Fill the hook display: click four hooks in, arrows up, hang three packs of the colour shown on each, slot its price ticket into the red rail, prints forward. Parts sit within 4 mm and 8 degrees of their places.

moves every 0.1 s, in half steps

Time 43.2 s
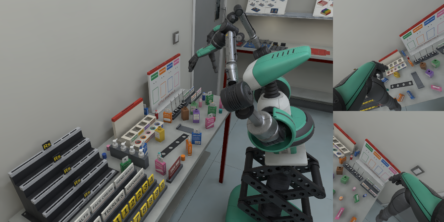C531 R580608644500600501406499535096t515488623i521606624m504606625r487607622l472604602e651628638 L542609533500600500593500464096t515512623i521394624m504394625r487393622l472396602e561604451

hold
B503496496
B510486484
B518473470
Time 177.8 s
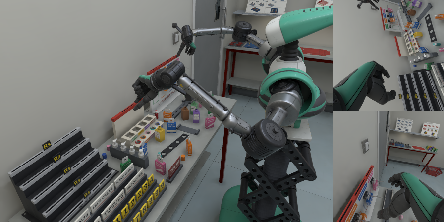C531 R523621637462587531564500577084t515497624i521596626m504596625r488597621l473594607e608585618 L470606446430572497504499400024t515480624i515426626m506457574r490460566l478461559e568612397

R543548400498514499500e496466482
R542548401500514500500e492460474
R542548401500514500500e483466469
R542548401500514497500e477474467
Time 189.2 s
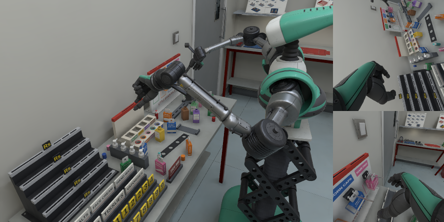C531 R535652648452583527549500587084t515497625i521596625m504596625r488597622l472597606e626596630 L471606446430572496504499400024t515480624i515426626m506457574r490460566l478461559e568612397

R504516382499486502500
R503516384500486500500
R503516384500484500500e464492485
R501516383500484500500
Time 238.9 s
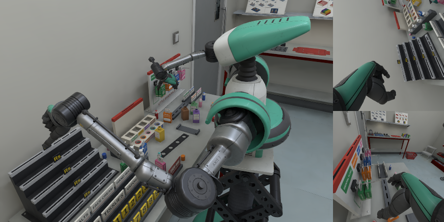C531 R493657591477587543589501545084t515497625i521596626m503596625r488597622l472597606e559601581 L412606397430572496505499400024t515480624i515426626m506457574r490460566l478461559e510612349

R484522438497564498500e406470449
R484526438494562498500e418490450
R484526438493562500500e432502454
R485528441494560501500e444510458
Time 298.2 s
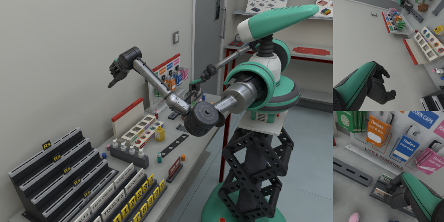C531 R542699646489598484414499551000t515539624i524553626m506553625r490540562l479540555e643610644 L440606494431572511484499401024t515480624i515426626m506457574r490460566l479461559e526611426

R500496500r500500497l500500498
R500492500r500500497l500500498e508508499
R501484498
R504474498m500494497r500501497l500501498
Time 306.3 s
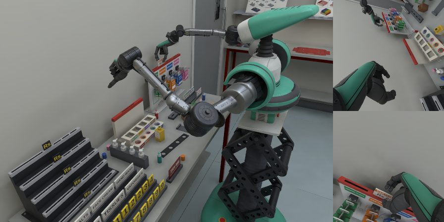C531 R487630644484598486416493554028t515526624i524568625m506568625r490541563l478539556e601594633 L440606494431572511484499401024t515480624i515426626m506457574r490460566l479461559e525612426

R500490500r500500502l501500502
R502482497r500500501l501500502
R510470493
R524464485l500500502
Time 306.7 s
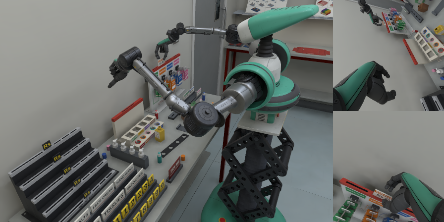C531 R488626643484598487416493554028t515526624i524568625m506568625r490540566l479539559e601593633 L440606494431572511484499401024t515480624i515426626m506457574r490460566l479461559e525612426

R545464474l500500501
R566468462
R585476451e582480525
R597486448501500498500
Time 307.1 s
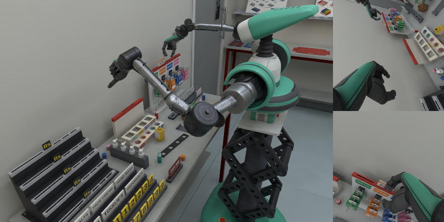C531 R500620636483598487416493554028t515526624i524568625m506568625r490540566l479539560e613589638 L440606494431572511484499401024t515480624i515426626m506457574r490460566l479461559e525612426

R605496454502500497500
R605506467504500495500
R601520486508500493500
R596536505510500493500
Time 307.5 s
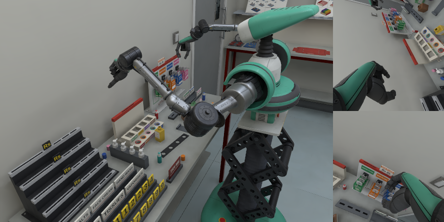C531 R524622630485599492416492554028t515526624i524568625m506568625r490540566l479539560e632590642 L440606494431572511484499401024t515480624i515426626m506457574r490460566l479461559e525612426

R586554523510500493500
R576568535509500494500
R567578544510500493500
R564582548510500493500
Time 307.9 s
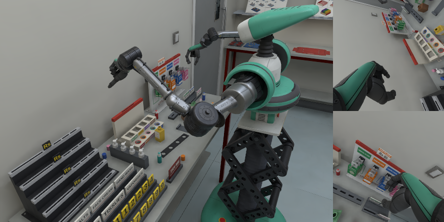C531 R539637638489599500416490553028t515526624i524568625m506568625r490540566l479539560e647598643 L440606494431572511484499401024t515480624i515426626m506457574r490460566l479461559e525612426

R562582550510500493500
R564582548511500496500
R561582549511500496500
R554582551512500494500
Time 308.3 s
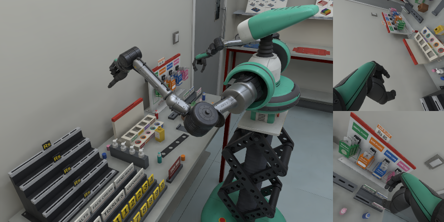C531 R550652647492599507416489553028t515526624i524568625m506568625r490540566l479539560e661606640 L440606494431572511484499401024t515480624i515426626m506457574r490460566l479461559e525612426

R537584553512500494500
R519584557511500496500
R502584557511502496500
R493584552508502496500
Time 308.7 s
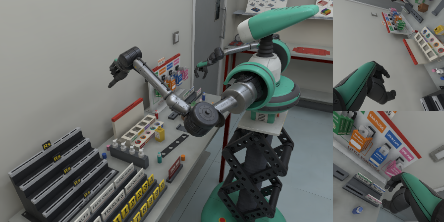C531 R555672661496599516416488552028t515526624i524568625m506568625r490540566l479539560e663609640 L440606494431572511484499401024t515480624i515426626m506457574r490460566l479461559e525612426

R489582537507500498500e461500515
R492576524506500499500
R496564512
R500556503
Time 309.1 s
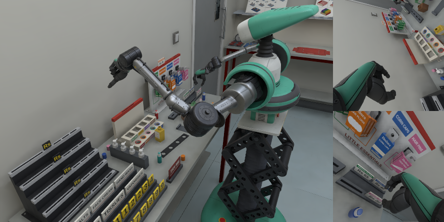C531 R554687666497598518415488552028t515526624i524568625m506568625r490540566l479539560e656610642 L440606494431572511484499401024t515480624i515426626m506457574r490460566l479461559e525612426

R500538500
R500520500
R500508500
hold
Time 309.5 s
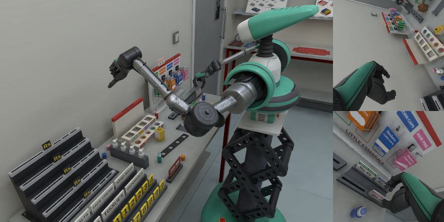C531 R554691666497598518415488552028t515526624i524568625m506568625r490540566l479539560e654611642 L440606494431572511484499401024t515480624i515426626m506457574r490460566l479461559e525612426

hold
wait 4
R501504498t500504500i500496500m500496500
R503510500t500505500i500495500m500495500
R502516501501500498500i500495500m500495500
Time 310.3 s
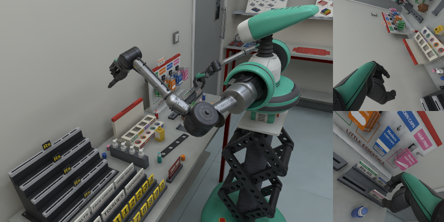C531 R554692665497598518415488552022t515529624i524565625m506565625r490540566l479539560e654611642 L440606494431572511484499401024t515480624i515426626m506457574r490460566l479461559e525612426

R502522501t500504500i500495500m500495500
R502524501t500504500i500495500m500495500
R502522501t500504500i500495500m500495500
R500518500t500504500i500495500m500495500
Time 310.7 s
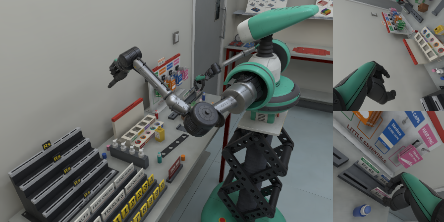C531 R554697666498598519415488552011t515533624i524559625m506559625r490540566l479539560e652612643 L440606494431572511484499401024t515480624i515426626m506457574r490460566l479461559e525612426

R500512500t500504500i500495500m500495500
Rt500504500i500494500m500495500
Rt500504500i500494500m500495500
Rm500498500
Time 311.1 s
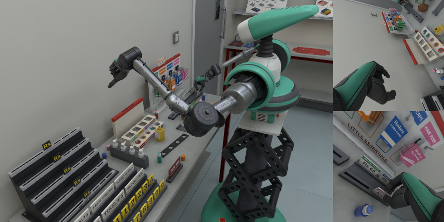C531 R554698666498598519415488552002t515537625i524553626m507554626r490540566l479539560e651613643 L440606494431572511484499401024t515480624i515426626m506457574r490460566l479461559e525612426

Rt501505499i499498499m500498499
Rt501510496i498497497m499496497r500500497l500501498
Rt502514495i498495497m499495497l501500497
Rt501512495r500500497l501501497
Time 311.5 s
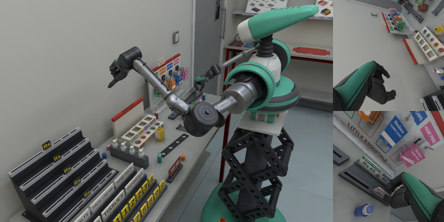C531 R554698666498598519415488552000t515539624i523553625m506554625r490540564l479539558e651613643 L440606494431572511484499401024t515480624i515426626m506457574r490460566l479461559e525612426

Rt501512496i499493498m500494497r500500497l501501498
Rr500500497l501500498
R500496500r500500497l500500498
R500492500
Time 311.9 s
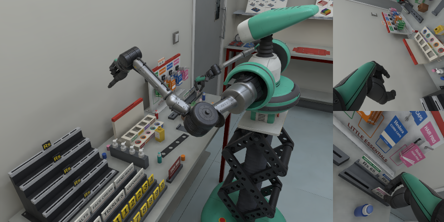C531 R554698666498598519415488552000t515538624i524552625m507553625r490540560l479540555e651613643 L440606494431572511484499401024t515480624i515426626m506457574r490460566l479461559e525612426

R501482498r500501497l500500498
R501470498
R500448497r500501498l500501498
R500428497502500501500
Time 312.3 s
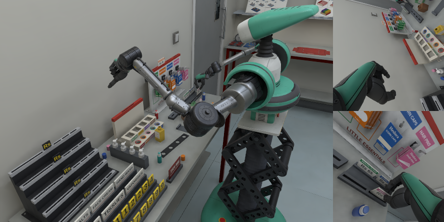C531 R554694666498598519415488552000t515538624i524552625m507553625r490541558l479540553e654611642 L440606494431572511484499401024t515480624i515426626m506457574r490460566l479461559e525612426

R496410495504500501500r499501498
R492396497507500500500
R484388498509500502500r499501499l500501499
R478386499510502503500
